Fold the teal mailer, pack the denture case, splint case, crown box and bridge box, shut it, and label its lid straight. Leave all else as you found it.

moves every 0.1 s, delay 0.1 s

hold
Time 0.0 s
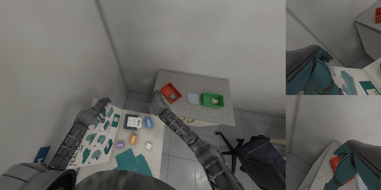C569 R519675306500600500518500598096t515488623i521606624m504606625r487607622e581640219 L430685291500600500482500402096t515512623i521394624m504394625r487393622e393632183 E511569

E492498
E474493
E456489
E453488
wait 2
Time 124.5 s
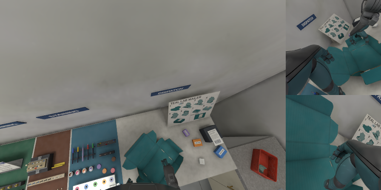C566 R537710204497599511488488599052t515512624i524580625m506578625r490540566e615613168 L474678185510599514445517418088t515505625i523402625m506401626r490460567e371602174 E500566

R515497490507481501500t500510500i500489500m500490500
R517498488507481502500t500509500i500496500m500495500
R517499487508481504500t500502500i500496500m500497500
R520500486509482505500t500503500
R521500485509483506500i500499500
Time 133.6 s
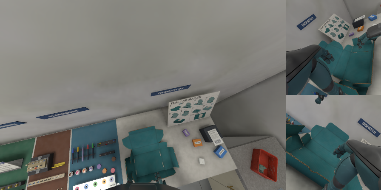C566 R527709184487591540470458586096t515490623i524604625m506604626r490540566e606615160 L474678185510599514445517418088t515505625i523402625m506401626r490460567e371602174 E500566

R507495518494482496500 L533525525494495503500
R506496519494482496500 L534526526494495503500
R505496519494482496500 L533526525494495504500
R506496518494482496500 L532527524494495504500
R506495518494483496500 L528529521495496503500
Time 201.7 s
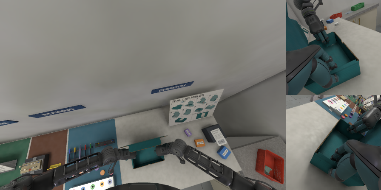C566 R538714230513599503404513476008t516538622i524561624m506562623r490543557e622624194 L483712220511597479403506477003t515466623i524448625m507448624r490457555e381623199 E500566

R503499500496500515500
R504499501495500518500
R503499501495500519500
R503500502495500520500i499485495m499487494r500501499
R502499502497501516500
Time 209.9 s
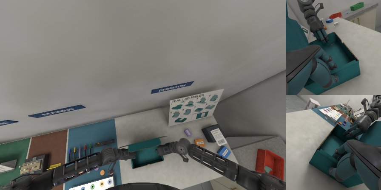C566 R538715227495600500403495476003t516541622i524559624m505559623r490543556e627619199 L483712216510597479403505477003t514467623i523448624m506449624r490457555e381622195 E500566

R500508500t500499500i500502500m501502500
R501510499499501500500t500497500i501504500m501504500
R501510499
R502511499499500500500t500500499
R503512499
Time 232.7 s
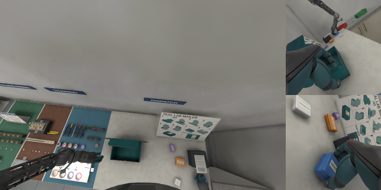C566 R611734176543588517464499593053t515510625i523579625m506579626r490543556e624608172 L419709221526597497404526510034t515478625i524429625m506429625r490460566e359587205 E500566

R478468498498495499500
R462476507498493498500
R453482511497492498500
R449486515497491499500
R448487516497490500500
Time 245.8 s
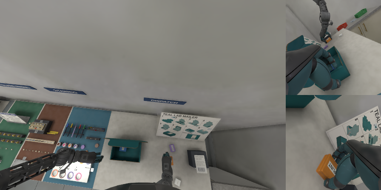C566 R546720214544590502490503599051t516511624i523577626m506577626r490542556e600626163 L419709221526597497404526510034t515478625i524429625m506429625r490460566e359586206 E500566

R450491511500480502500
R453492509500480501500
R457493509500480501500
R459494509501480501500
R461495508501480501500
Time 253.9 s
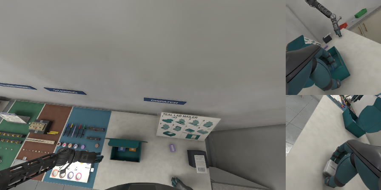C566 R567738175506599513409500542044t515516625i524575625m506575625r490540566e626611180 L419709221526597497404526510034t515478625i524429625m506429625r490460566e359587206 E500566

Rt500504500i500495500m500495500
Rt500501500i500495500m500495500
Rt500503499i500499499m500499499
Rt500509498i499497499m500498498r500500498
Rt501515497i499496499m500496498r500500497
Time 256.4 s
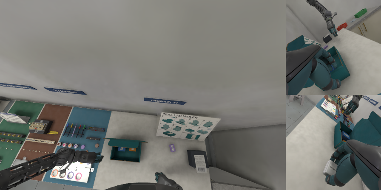C566 R532719190502599512407497538035t515520624i524570625m507571625r490543555e624613178 L419709221526597497404526510034t515478625i524429625m506429625r490460566e359587205 E500566

R448492522499496501500
R448493522499495501500
R449494522500495500500
R449495522500495500500
R448496522500495500500
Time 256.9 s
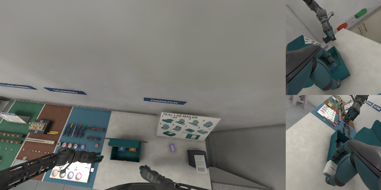C566 R505715201501599512405497530035t515520624i524570625m507571625r490543555e612628185 L419709221526597497404526510034t515478625i524429625m506429625r490460566e359586206 E500566

R448496522500494500500e461530527
R448497522500494499500
R448498522500493499500
R448500521500493499500
R448501522501493499500
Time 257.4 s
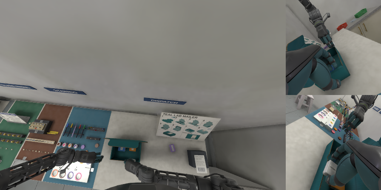C566 R478714213500599512402498520035t515520624i524570625m507571625r490543555e592643197 L419709221526597497404526510034t515478625i524429625m506429625r490460566e359587206 E500566

R450504521501493498500
R458511517501494498500
R470521513501495499500
R484532506
R495538503
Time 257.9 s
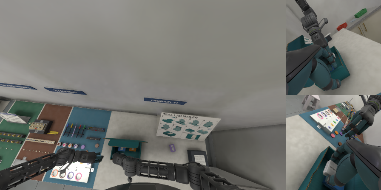C566 R458720222502599514400501509035t515520624i524570625m507571625r490543555e569649208 L419709221526597497404526510034t515478625i524429625m506429625r490460566e359586205 E500566

R500536500e488500501
R501531500e489500501
R500523500e490500500
R500517499e493500499
R500508499
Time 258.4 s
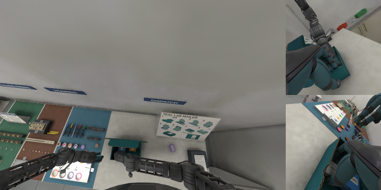C566 R457736222502599514400500510035t515520624i524570625m507571625r490543555e562649209 L419709221526597497404526510034t515478625i524429625m506429625r490460566e359587205 E500566

R500503500
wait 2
Rt501510498i499495499m499496499
Rt500503500i500498500m500498500
Rt500499500i500501500m500501500
Rt500497500i500503500m500503500
Rt500495500i500505500m500505500
Rt500495500i500507500m500507500r500498505
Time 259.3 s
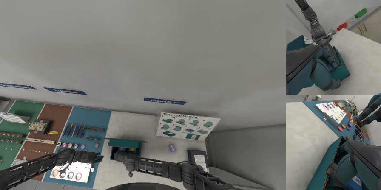C566 R457737222502599514400500510040t515518624i524573625m506573625r490543555e561649209 L419709221526597497404526510034t515478625i524429625m506429625r490460566e359587205 E500566

Rt500498500i500505500m500505500r500497506
Rr500497507
Rr500500506
hold
R500497500
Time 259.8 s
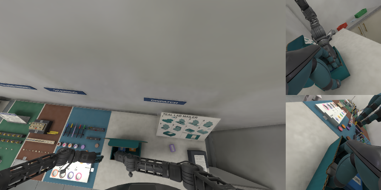C566 R457737222502599514400500510049t515515624i524578625m506579625r490540564e561649209 L419709221526597497404526510034t515478625i524429625m506429625r490460566e359587206 E500566

R500481500r500500501
R500463500
R503452501500501500500
R510454501500504500500t500494500i500506500m500506500
R525466502500509502500t500484500i500516500m500516500
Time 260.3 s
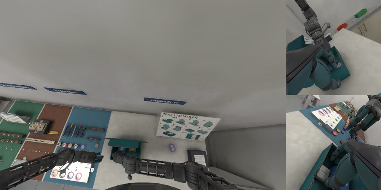C566 R458722222502599514401500511049t515515624i524578625m506579625r490540566e567649209 L419709221526597497404526510034t515478625i524429625m506429625r490460566e359587205 E500566

R540481502499514503500t500485500
R552493503499518503500e548489473
R556497504499520503500
R557499504499521503500
R558499503498521502500
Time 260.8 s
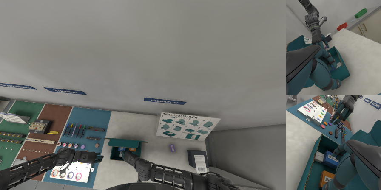C566 R480715223500599512407496538080t515499624i524594625m506594625r490540566e587645198 L419709221526597497404526510034t515478625i524429625m506429625r490460566e359587205 E500566

R558499503498520501500
R558500504499520500500
R558501503499521499500e531473474
R558501502499521499500
R559501503499520499500
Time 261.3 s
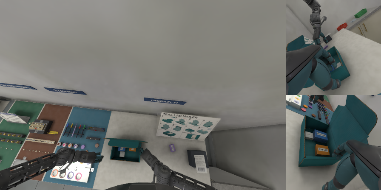C566 R510714224502600508427496568080t515499624i524594625m506595625r490540566e606632182 L419709221526597497404526510034t515478625i524429625m506429625r490460566e359587206 E500566

R559501502499520498500
R560502501500520497500
R559502501500520497500e520473489
R559503501500520497500e519474494
R559503503500519497500
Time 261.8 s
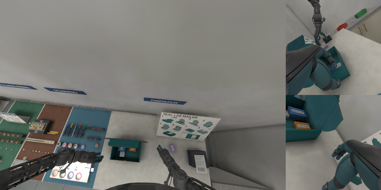C566 R541715225508600505455499589080t515499624i524594625m506595625r490540566e618617173 L419709221526597497404526510034t515478625i524429625m506429625r490460566e359587206 E500566

R559504501500519496500
R555504501500518496500
R535503500500512497500
R514502500
hold
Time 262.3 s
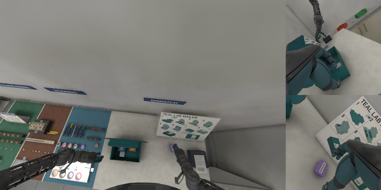C566 R565716225513599502480500598080t515499624i524594625m506595625r490540566e625607172 L420709221526597497404526510034t515478625i524429625m506429625r490460566e359587205 E500566

R499500500
hold
hold
R499500500
R499500500
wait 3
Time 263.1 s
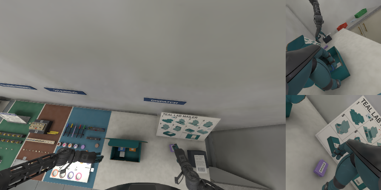C566 R565717225514599502480500598080t515499624i524594625m506595625r490540566e625607172 L419709221526597497404526510034t515478625i524429625m506429625r490460566e359587205 E500566

R498516511500502500500t500504500i500497500m500498500
R496533521500504500500t500509501i500495501m500496500r500500499
R494541522t500504500i500498500m500498500r500500501
R496538514500502500500i500499500e478529505
R500532506t500497499m500499500r500500501
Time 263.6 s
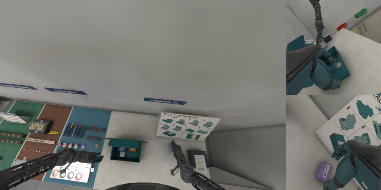C566 R564729232514599502484501599071t515505625i524591626m506592625r490540566e618616172 L419709221526597497404526510034t515478625i524429625m506429625r490460566e359587205 E500566

R500525503t500498500m500499500
R500515500i500501500
hold
hold
Rt500505500i500495500m500495500
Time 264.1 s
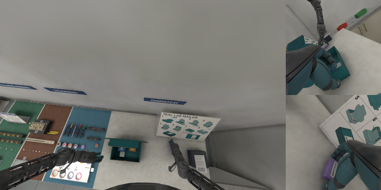C566 R564738233514599502485500599074t515502624i524591625m506591625r490540566e612623173 L419709221526597497404526510034t515478625i524429625m506429625r490460566e359587205 E500566

hold
Ri500495500m500495500
Rt500504500i500495500m500495500
Rt500504500i500495500m500495500
Rt500504500i500495500m500495500
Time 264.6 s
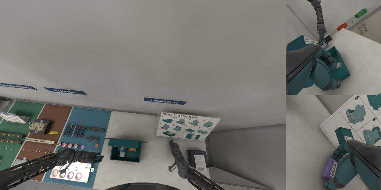C566 R564738233514599502485501599061t515508624i524584625m506584625r490540566e612623173 L419709221526597497404526510034t515478625i524429625m506429625r490460566e359587205 E500566

Rt500504500i500495500m500495500
Rt500504500i500495500m500495500
Rt500499500i500495500m500499500
Rt500502500i500499500
Rt500508500i499498500m500498500r500500498
Rt501514499i499496500m500495499r500500497
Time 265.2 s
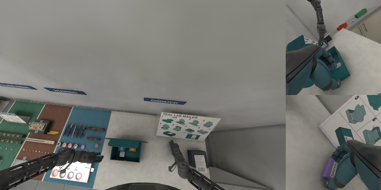C566 R564738233514599502485501599054t515510625i524578626m506580625r490540566e612623173 L419709221526597497404526510034t515478625i524429625m506429625r490460566e359587205 E500566

Rt501514498i499494499m500494498
Rt501514498i500492499m500492498r500500497
Rr500500497
hold
Rr500500497
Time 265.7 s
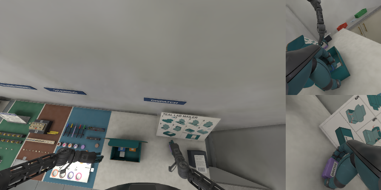C566 R564738233514599502485501599051t515512624i524579625m506579625r490540562e612623173 L419709221526597497404526510034t515478625i524429625m506429625r490460566e359587205 E500566

hold
hold
Rr500501497
hold
hold
Rr500501499
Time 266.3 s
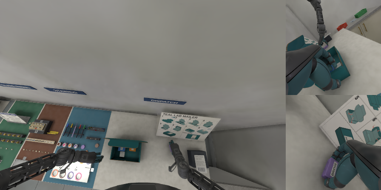C566 R564738233514599502485501599051t515512624i524579625m506579625r490541557e612623173 L419709221526597497404526510034t515478625i524429625m506429625r490460566e359587205 E500566

hold
hold
R501500500
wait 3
R498483500
R495466499500498500500
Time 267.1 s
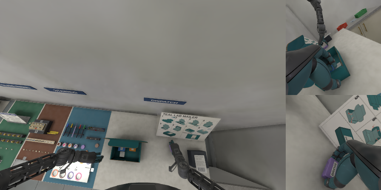C566 R564737233514599502485501599051t515512624i524579625m506579625r490542556e612623173 L419709221526597497404526510034t515478625i524429625m506429625r490460566e359587205 E500566

R487464497500492501500
R477474496500487502500
R467482495501483502500
R463485495501481501500e504502510
R461488494501480501500
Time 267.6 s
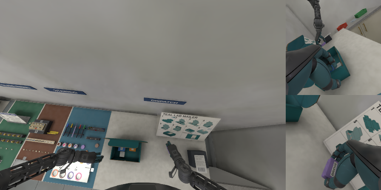C566 R553723231512599505466499594051t515512624i524579625m506579625r490542556e619617174 L419709221526597497404526510034t515478625i524429625m506429625r490460566e359587205 E500566

R461489494500480501500
R459490493500480501500
R457491493500480501500
R456492493500481501500
R455492493499481500500
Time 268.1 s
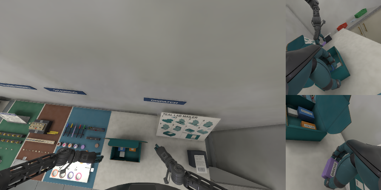C566 R532718228508599509436498576051t515512624i524579625m506579625r490542556e618621179 L419709221526597497404526510034t515478625i524429625m506429625r490460566e359587206 E500566

R454493493499480500500e488520522
R453494494500480500500e485521525
R453496493500480500500
R452496492500480500500
R451497492500480499500
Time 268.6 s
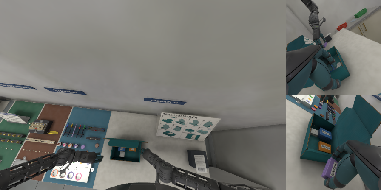C566 R508715225506599511413499550051t515512624i524579625m506579625r490542556e610631189 L419709221526597497404526510034t515478625i524429625m506429625r490460566e359587205 E500566

R450498492500480499500
R449500493500480500500
R451502493500481500500
R458510494501484500500
R468519495501488500500
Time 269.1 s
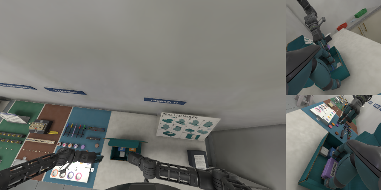C566 R483715222503599513402500518051t515512624i524579625m506579625r490542556e594642203 L419709221526597497404526510034t515478625i524429625m506429625r490460566e359587205 E500566

R483531497500493500500
R494537499e483505507
R500537499
R501531500
R500524500
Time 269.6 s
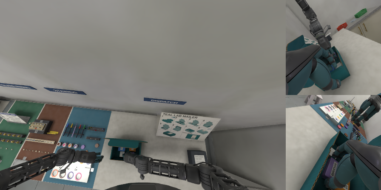C566 R476731221502599514400500509051t515512624i524579625m506579625r490542556e582646208 L419709221526597497404526510034t515478625i524429625m506429625r490460566e359587205 E500566

R500517500
R500509500
hold
hold
Rt501510499i499494499m500495499r500501500
Rt500503500i500498500m500498500
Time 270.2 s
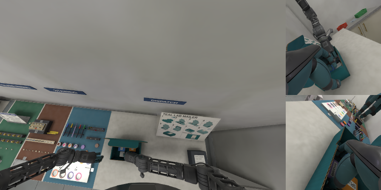C566 R476737221502599514400500509052t515512624i524578625m507579625r490543556e579647207 L419709221526597497404526510034t515478625i524429625m506429625r490460566e359587205 E500566

Rt500499500i500501500m500501500r500499500
Rt500497500i500504500m500503500r500499500
Rt500496500i500505500m500505500
hold
Rt500499500i500504500m500503500r500499503
Ri500502500r500499505
Rm500501500r500499507
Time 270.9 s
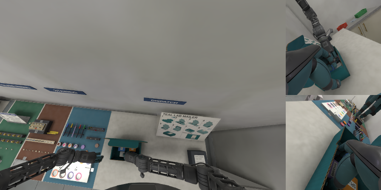C566 R476737221502599514400500509061t515508624i524584625m507584625r490542557e579647207 L419709221526597497404526510034t515478625i524429625m506429625r490460566e359587205 E500566

Rr500499506
R500497500r500500505
R500482500r500500503
R501465501
R503453501500501500500
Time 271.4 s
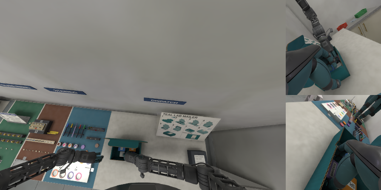C566 R476735221501599514400500509062t515508624i524585625m507585625r490540566e581647207 L419709221526597497404526510034t515478625i524429625m506429625r490460566e359587205 E500566

R505451500501503500500t500504500i500496500m500496500 L500498501499499500500t500499500
R510459497504507502500t500505500i499498500m500498500 L499489505497494500500t500491498i499503499m500504499r500500499
R516470496506512503500t500504500i500497500m500497500e522491469 L499478509494489500500t500497500i500503500m500503500r499500500
R520479495508516504500t500505500i500498500m500498500e522488461 L500474511492486499500t500489497i499505499m500505498r500500499
R521482497508517506500t499500500i501500500m499500500e520486457 L501475512492485499500t500502501i500501501m500500501r500500501
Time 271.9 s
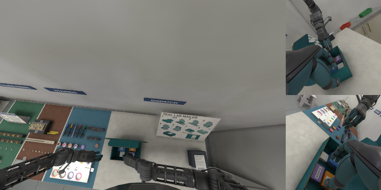C566 R480713220501598518402497518055t515512624i524583625m507582625r490540566e591644200 L419705223526596495403526501026t515472624i524431625m506431625r490460566e358582207 E500566

R522484497508517507500t500499500i500499500m500499500e518483456 L501478512492484500500t500494499i500502500m500503499r500500499
R523485499508517508500e517481459 L502480512493484500500t500506502i500499501m500499501r500500501
R522485501507517509500t500499500 L502482512494484500500i500499500
R523485502506516509500 L503483511495484499500m500498501
R523485503505516510500 L504484511495484499500t500502500
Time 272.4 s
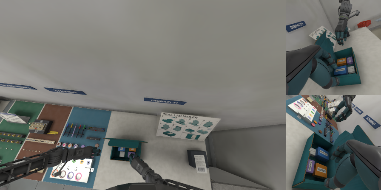C566 R491705220496595531413481545054t515512624i524581625m507581625r490540566e600635180 L420693229529595490407525472025t515473624i523432625m506433625r490460566e357571211 E500566

R524486505503516512500 L505486511495484500500
R523486507500515513500 L505488511496484500500
R523486510498515513500 L505489511496483500500
R522488511496514513500 L505490511496483500500
R521489512495513514500e518488506 L506491511496483499500
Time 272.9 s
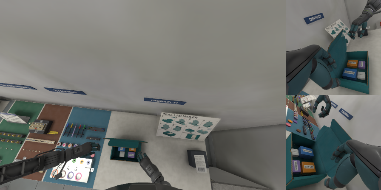C566 R503697223486592536434464566054t515512624i524581625m507581625r490540566e609626172 L422686234532594491420522445028t515475624i523432625m506432625r490460566e357564213 E500566

R519491514493512514500e517490509 L506493511497484499500
R518492516491512514500 L507494511497483500500
R516494517490511514500 L507495510496483500500
R515495517490510514500 L508496510496483499500
R514496519490510513500 L508497511496483499500
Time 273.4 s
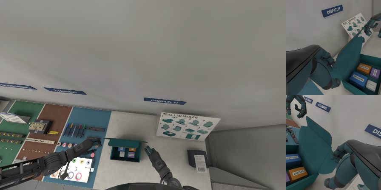C566 R512693229470591528459461582054t515512624i524581625m507581625r490540566e617620176 L426682240535594494440517422028t515475624i523432625m506432625r490460566e357562211 E500566

R513498521490510513500 L509498511496483499500
R511499522489510513500 L509499511496484500500
R510500523489510514500 L509500511496484500500
R509502524489510514500 L510501511496483500500
R509504525490509514500 L511503511496483499500
